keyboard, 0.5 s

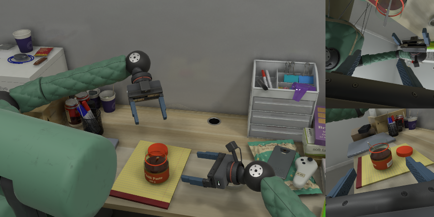R 63 756 814, -86 21 46, 47 0 88, 110. L -67 627 906, 20 53 -83, 97 0 24, 80. Camera 1616, -2 55 84, 100 5 0

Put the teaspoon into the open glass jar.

esc
